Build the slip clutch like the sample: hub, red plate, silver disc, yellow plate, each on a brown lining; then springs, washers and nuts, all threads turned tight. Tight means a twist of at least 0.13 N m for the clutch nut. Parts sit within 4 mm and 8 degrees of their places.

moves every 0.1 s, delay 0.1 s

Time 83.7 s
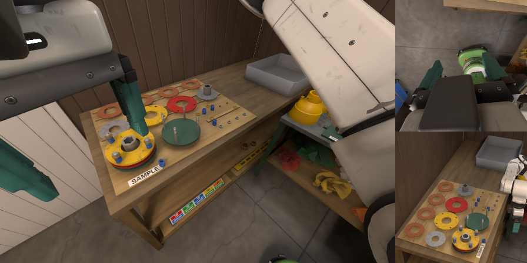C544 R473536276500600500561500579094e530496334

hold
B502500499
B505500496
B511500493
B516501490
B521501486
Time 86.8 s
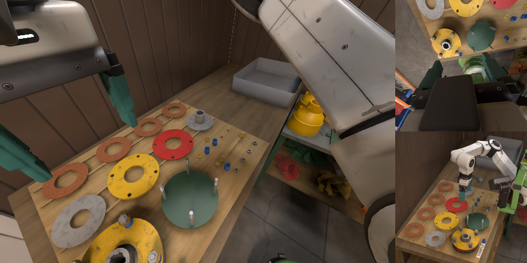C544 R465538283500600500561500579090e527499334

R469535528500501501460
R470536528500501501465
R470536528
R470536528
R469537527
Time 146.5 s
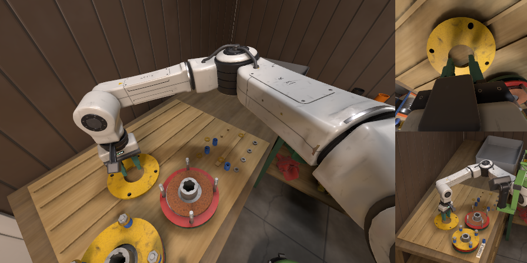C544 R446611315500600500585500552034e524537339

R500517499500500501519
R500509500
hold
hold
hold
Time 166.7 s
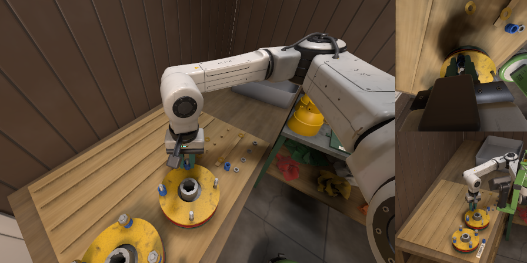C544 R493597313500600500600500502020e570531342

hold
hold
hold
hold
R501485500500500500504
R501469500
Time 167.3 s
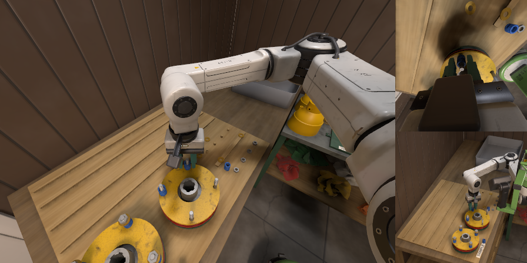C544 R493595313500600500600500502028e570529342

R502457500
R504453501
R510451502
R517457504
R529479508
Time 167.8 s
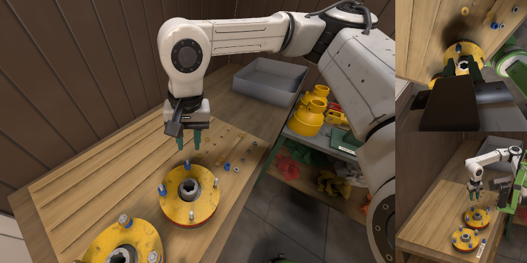C544 R497571314500600500600500503032e576515340

R538505510
R538525510
R534535509
R530541508
R528543507
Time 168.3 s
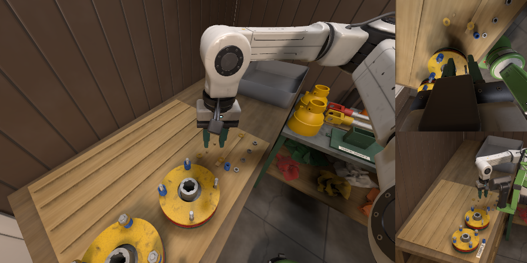C544 R515583319500600500600500502032e597525333

R526544506
R524543506e526530483
R520537505e521526485
R515529504e516518488
R508516502e508509494
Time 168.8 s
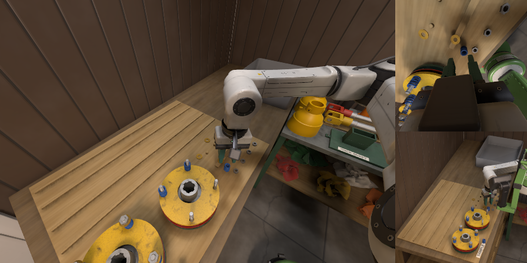C544 R526605321500600500600500503032e608539325

R503504501e503501498
Re501500500
hold
R500501500
R500507500
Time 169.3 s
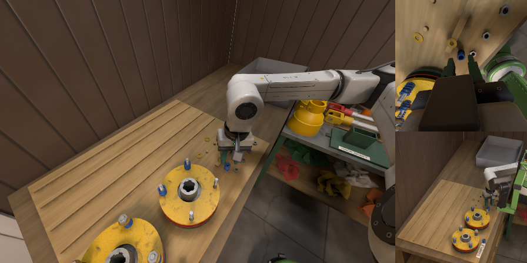C544 R527606322500600500600500502032e609539324

R500515499
R500516499
R500513500
R500507500
hold
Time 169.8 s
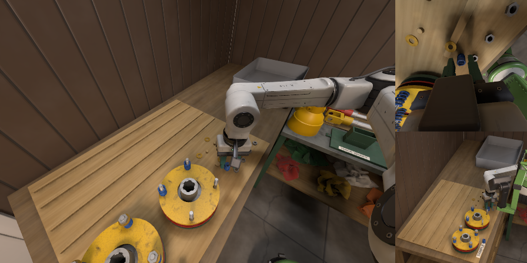C544 R527612322500600500600500502032e609543324

hold
R500499500500500500468
hold
hold
hold
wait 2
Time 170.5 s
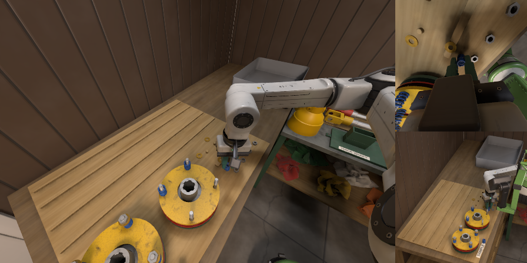C544 R527612322500600500600500502019e609543324

hold
hold
R500484499
R499468498
R495457492
R489454485
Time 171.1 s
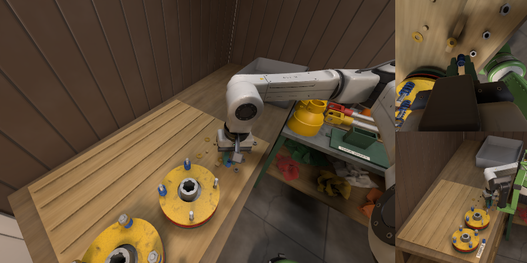C544 R526601321500600500600500502018e609536325

R483456476
R479462470
R475470464
R473476461
R471481458
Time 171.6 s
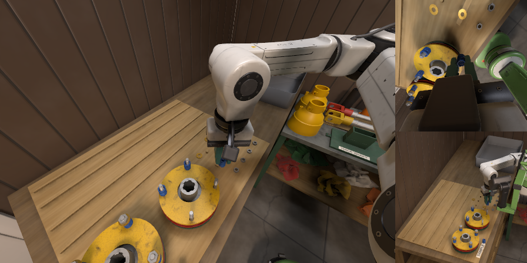C544 R515582305500600500600500502018e591523335

R470485457
R469490456
R470495457
R475501463
R481505472
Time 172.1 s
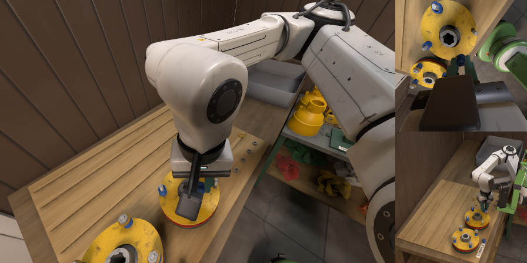C544 R500578283501600500600499503018e556516342

R489505485
R496502495
hold
hold
R501507497
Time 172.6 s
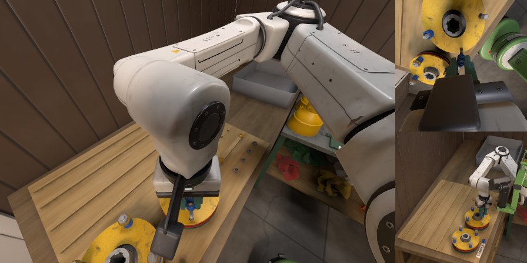C544 R497579279500600500600500502018e549516342

R501514494
R500514495
R500510498
R500515499
R500521499
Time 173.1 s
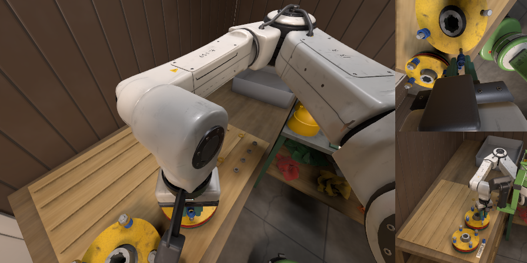C544 R497588277500600500600500502018e547520343

R500524500
R501522500
R500514500
R500505500500500501510
R500500500500500501509
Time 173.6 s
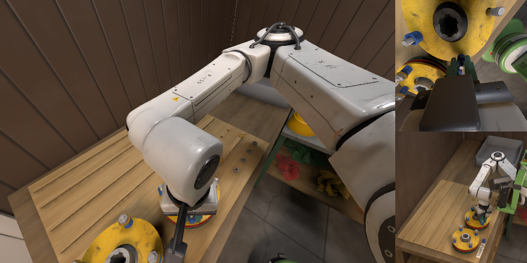C544 R497595277500600500600500502018e546526343

R500499500500500500500
R500499500
hold
hold
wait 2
R500486500500506500504
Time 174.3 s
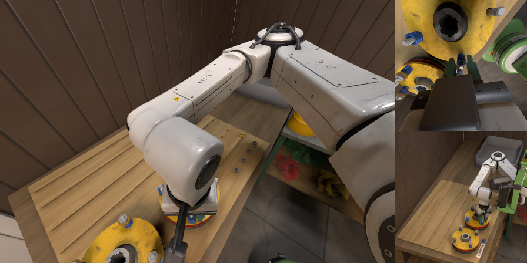C544 R497595277500600500600500502027e546526343

R500471500500514500500
R500460498500528500500
R499458495500541500500
R497464485500548500500
R495477476500549500500
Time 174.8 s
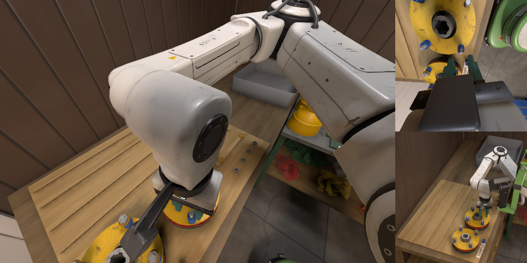C544 R497577274499600500586500449031e545512341

R494502472500548500500
R494523473499548500500
R494535475499549500500
R495539477500549500500e453514490
R495541478500549500500e454523489
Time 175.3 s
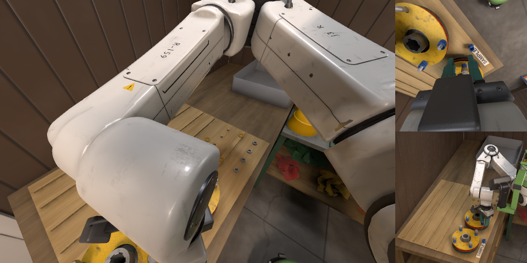C544 R494588261500600500516500401031e522509335

R496540480500549500500e458530488
R496535483500544500500e467531490
R497529487500536500500e476527492
R499518493500522501500
R500506497500509501500
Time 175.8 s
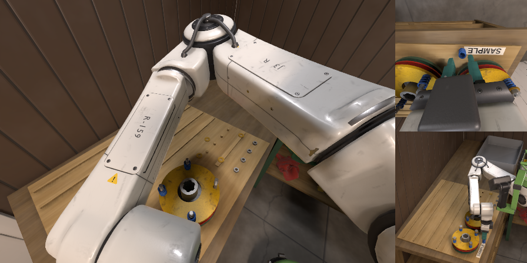C544 R492605253500600500448500414031e506522331

hold
R500499500
R500501500
R500509500
R499517499
R499519500
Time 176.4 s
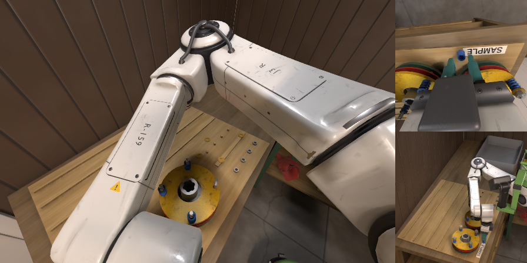C544 R492608253500600500448500415031e505526330

R500515500
R501508500
hold
R500500500
R500500500500500500468
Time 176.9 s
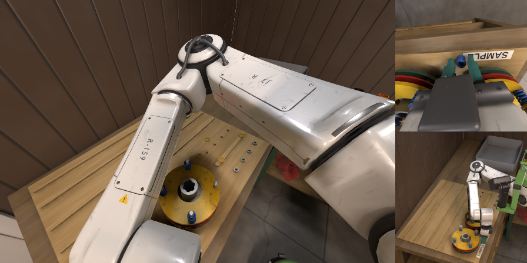C544 R492613253500600500448500414031e505529330

hold
hold
hold
hold
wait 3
R500485500
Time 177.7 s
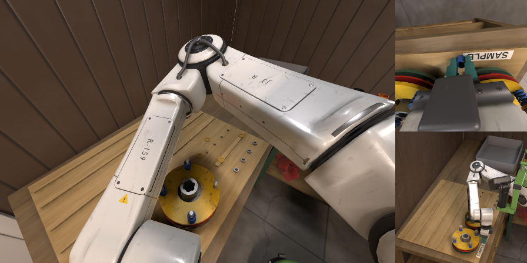C544 R492613253500600500448500414020e505529330

R501471502
R505461509
R510459517
R514461526
R517466532
